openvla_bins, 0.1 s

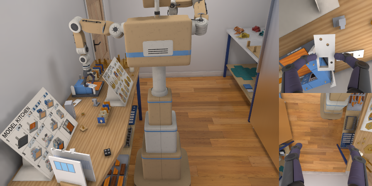R 287 -454 1922, 7 87 48, -99 2 10, 126, tips 0 -74 146, 0 74 147. L -410 -64 1872, 7 87 48, -48 45 -75, 42, tips 0 30 131, 0 -29 131. Base. Camera 959, -7 -87 -49

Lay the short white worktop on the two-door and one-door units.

128 128 128 128 128 128 255 128 128 128 128 128 128 128 128 128 128 128 128 56 128 128 128 128 128 128 134 129 128
